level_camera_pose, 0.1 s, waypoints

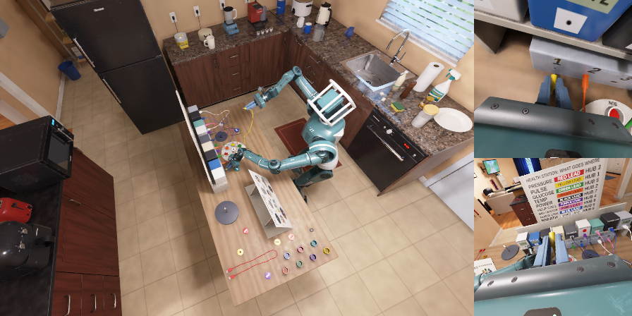R -6 1052 1089, -89 29 -34, -35 0 94, 11. L -190 1461 829, -62 74 -25, -37 0 93, 11. Base. Camera 1508, -7 84 53, 100 8 0
R498763522411529466465500594011 L453865457438574475463500593011 B500500500

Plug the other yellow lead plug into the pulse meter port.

R499763522410529467465500594001 L451865457438574475463500593000
